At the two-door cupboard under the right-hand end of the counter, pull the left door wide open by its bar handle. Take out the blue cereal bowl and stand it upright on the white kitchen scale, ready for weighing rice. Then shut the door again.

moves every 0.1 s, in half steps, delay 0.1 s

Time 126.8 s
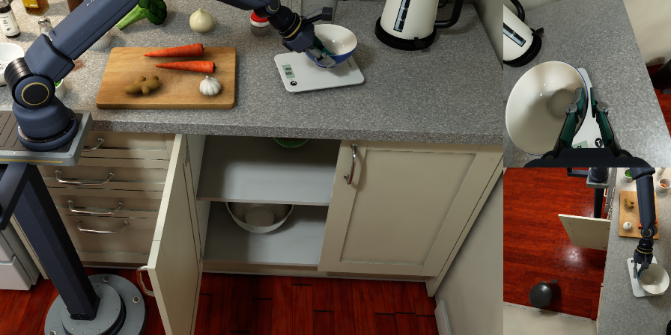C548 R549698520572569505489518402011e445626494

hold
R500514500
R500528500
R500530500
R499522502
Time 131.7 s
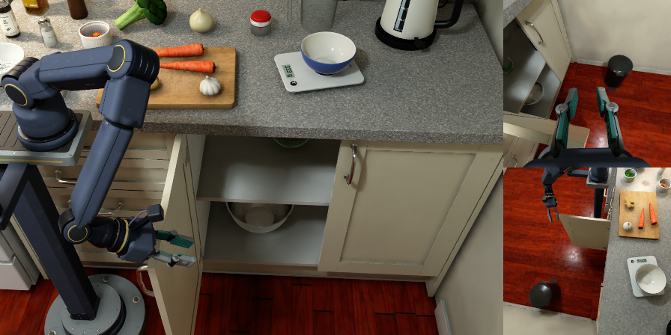C548 R464719387578560515518501402033e449632426

R404518480495498513500e484518459
R400518500496500520500e488512473
R398522511496502520500e491514479
R404530518497502519500
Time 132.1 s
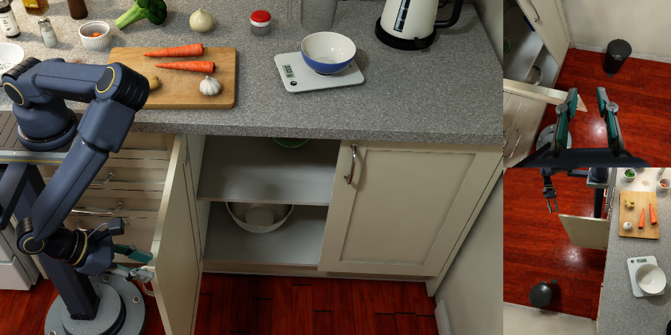C548 R442723383571569513518500402033e445637415

R424550527499502515500
R447570535500504509500
R468580537e500566470
R484582537500506500500e502572476
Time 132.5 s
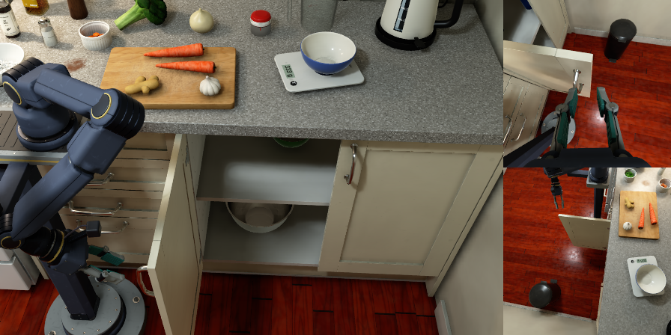C548 R427738390565575511516500401033e443648406

R495582534499506497500e500570479
R502578530499506497500e497566485
R515564522501504498500e503550495
R528550511501502498500e507534504
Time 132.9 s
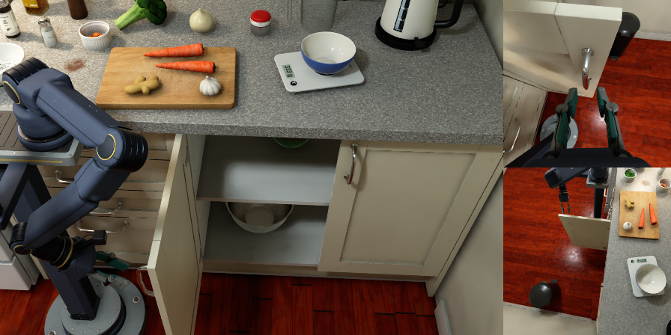C548 R427754396567573508512500401033e443660403

R534542505500500496500e510526507
R534536505
R532530504499500497500
R528526504501500498500
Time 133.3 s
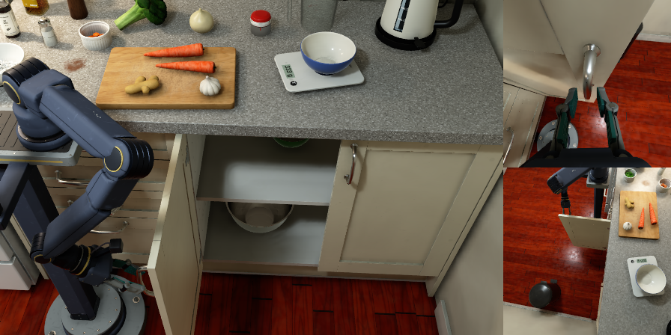C548 R434763398570571508512500401033e444667404

R515514501501500498500
hold
R500500500
hold
R500500500500500500467
hold
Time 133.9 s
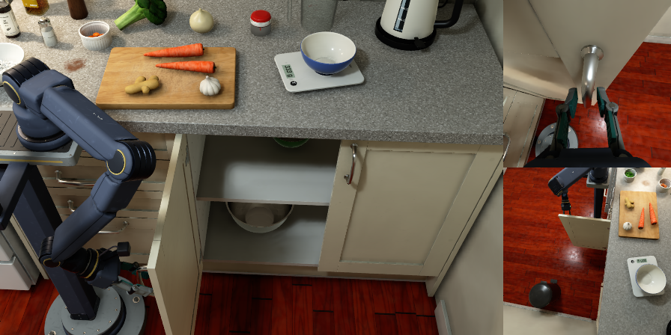C548 R437766398570571508512500401033e445669405

hold
hold
hold
hold
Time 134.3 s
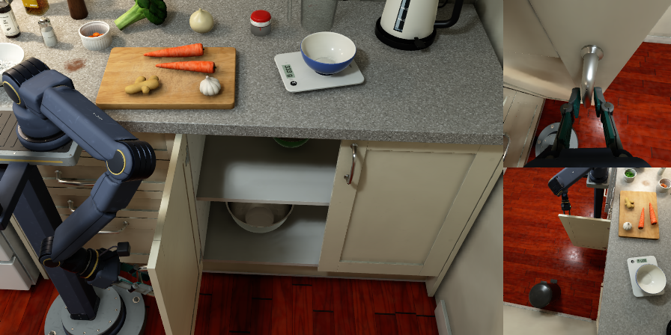C548 R437766398570571508512500401019e445669405

hold
hold
R502500501
R516500500500498500500
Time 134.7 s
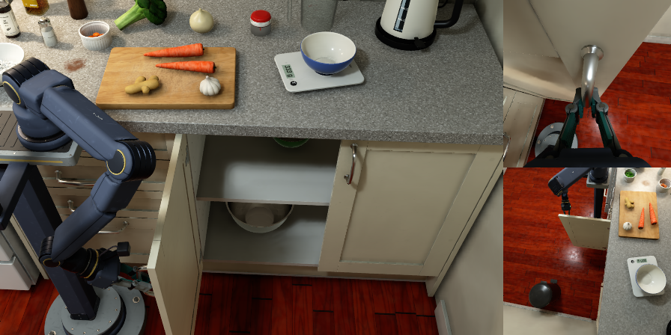C548 R437766398570571508512500401010e445669405

R533500498500496500500
R546500495501494498500
R555500496501494498500
R564500499501494498500e523486529
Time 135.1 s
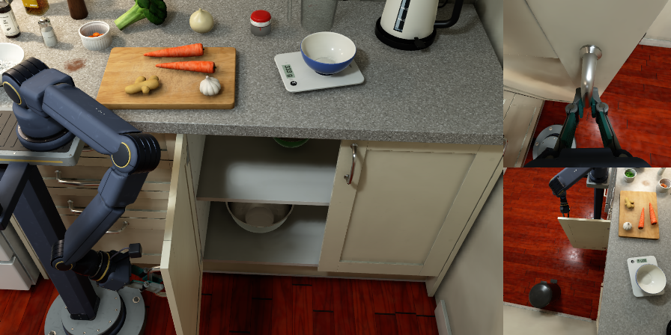C548 R446766397570570511516500401010e448666408

R575500500501492498500e524488531
R587500504502490496500e523486533
R595500509502490496500e522488535
R599500515500490496500e523488537
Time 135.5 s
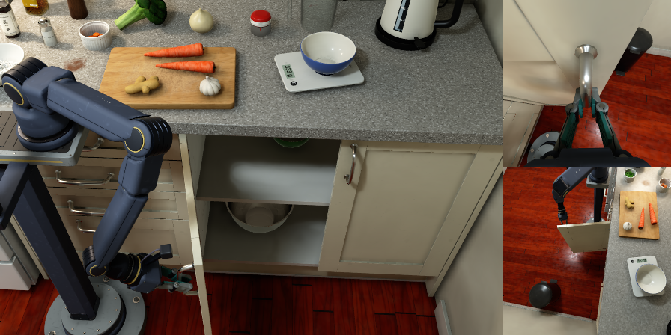C548 R463765397571569516523500403010e452664414

R602500521500490496500e521492537
R601500528502488496500e521496537
R601500532500488496500
R599500540500488496500
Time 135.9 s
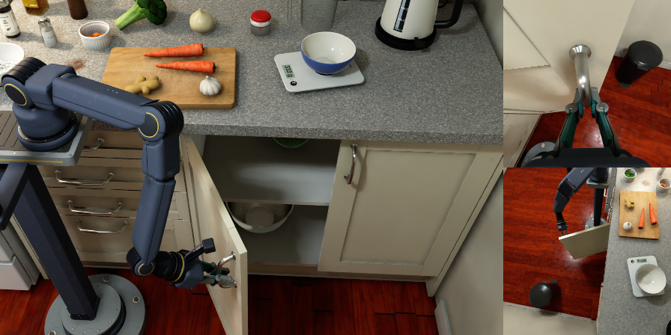C548 R485765402570567524532500405010e457662423

R597500544500490496500
R593500551501490494500
R588500555500488496500
R586500560500488496500e515514540
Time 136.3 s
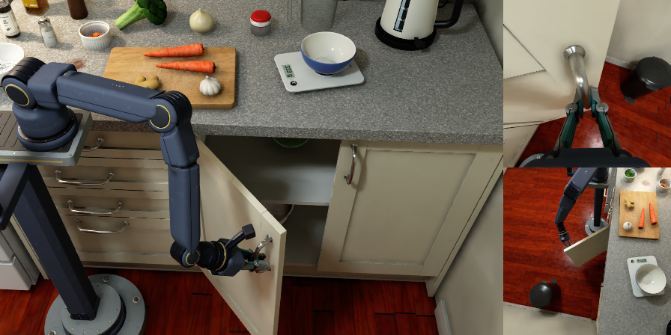C548 R509765414569565532542500409010e461663432

R583500566502490496500e514518542
R580500571502490496500
R576500573502488496500
R570500577502488496500
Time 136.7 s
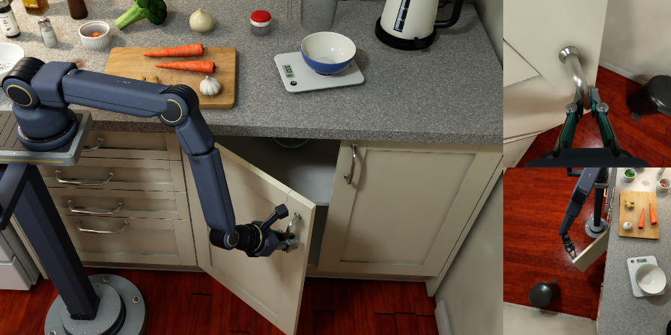C548 R527765430567563539550500414010e463667441

R565500581502490496500
R561500585502488496500
R554500589502488496500
R549500590504490497500
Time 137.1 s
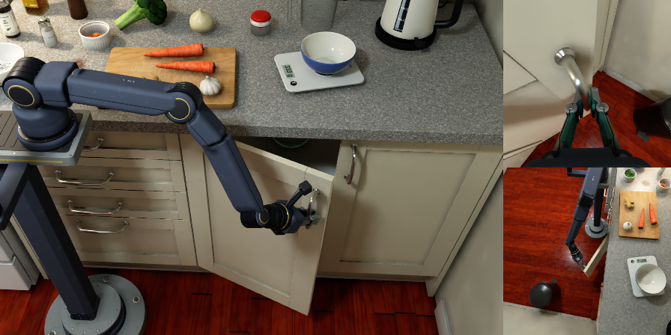C548 R539765447565561545557499418010e464671447

R544500590504490497500
R536500585503490499500
R529500577503492499500
R522500569503492499500
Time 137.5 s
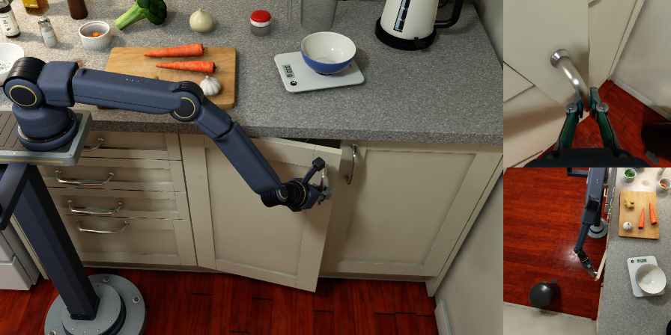C548 R548765466562559552564499423010e465677454

R518500560503494499500
R512500550502496501500
R508500539502496501500
R505500528502496501500
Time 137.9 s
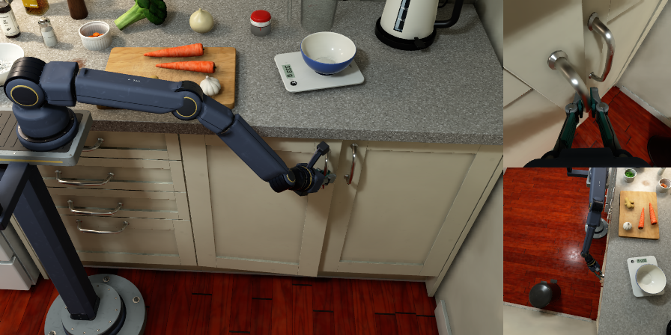C548 R552765480560558555568499427010e464681460

R502500517
R502500505
hold
hold
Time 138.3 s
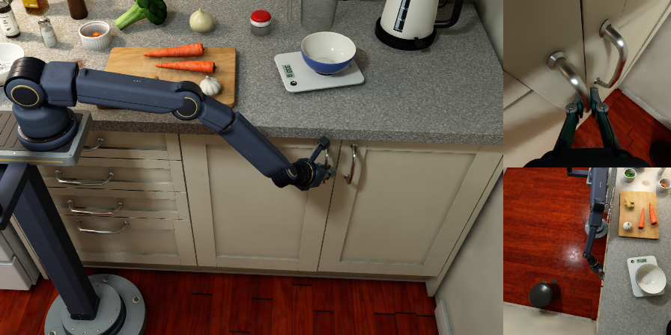C548 R553765483560557556569499428010e464683462

R500500500500500500500
hold
hold
hold
R500500500500500500516
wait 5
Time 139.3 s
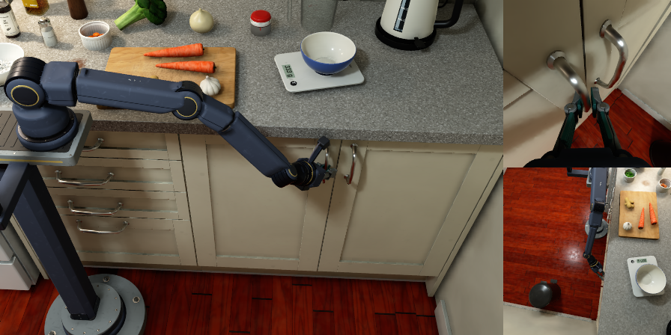C548 R553765483560557556569499428016e464683462

hold
hold
hold
R491492491502500501500
R479482480
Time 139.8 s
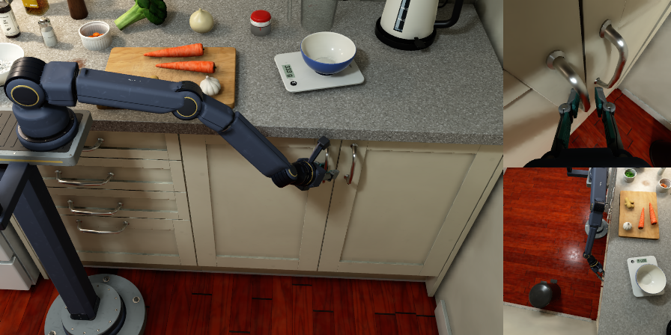C548 R553765483560557556569499428026e464683462

R468470471
R458464464
R453462452
R451460444
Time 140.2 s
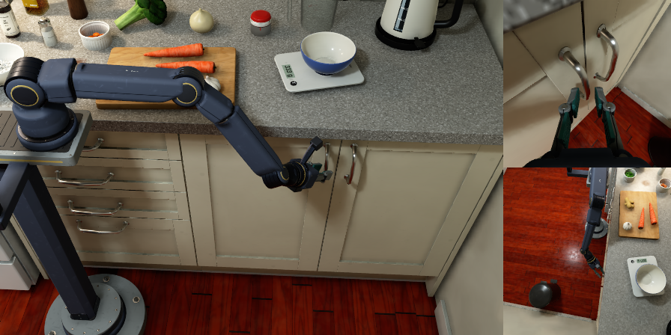C548 R546759477560557557569500428027e465670460

R450462441
R452464437
R455468444
R463474450
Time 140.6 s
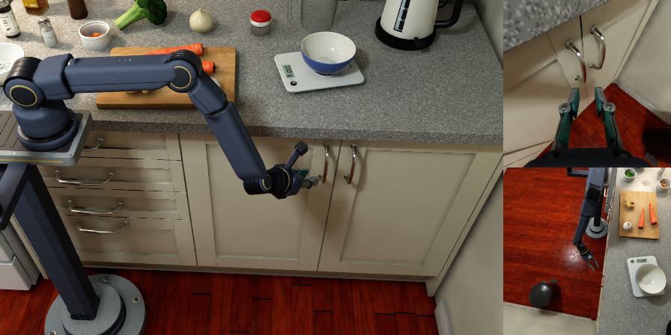C548 R535750464560557556569499428027e465657455

R471480461
R478484470
R486490483
R497496494
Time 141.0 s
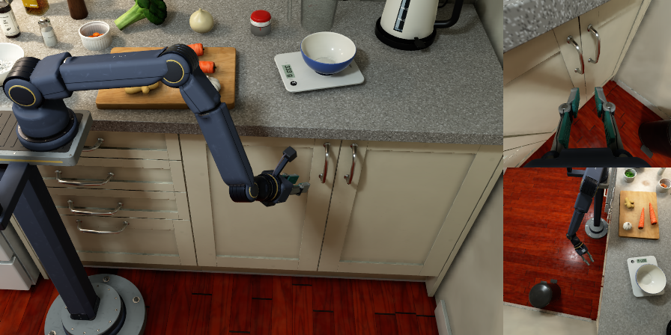C548 R528746455559557557569499428027e463651450

hold
hold
hold
hold
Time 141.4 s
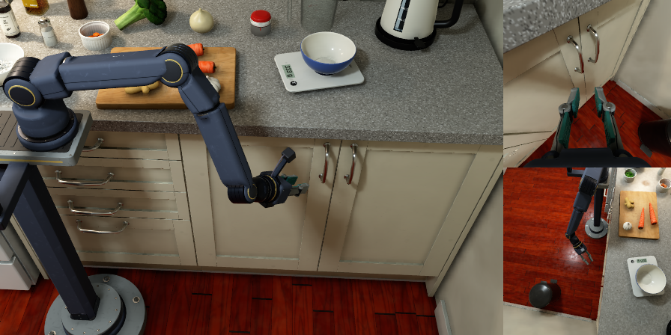C548 R528745455559557557569500428027e463650450

hold
hold
hold
hold
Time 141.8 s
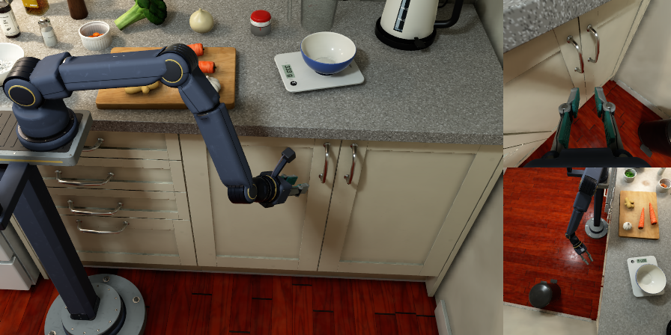C548 R528745455559557557569500428027e463650450

hold
hold
hold
hold
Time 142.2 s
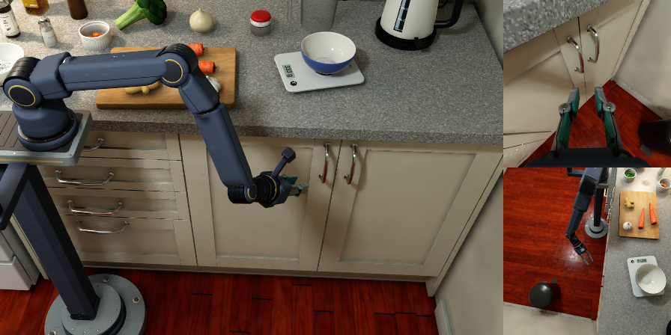C548 R528745455559557557569500428027e463650450

done
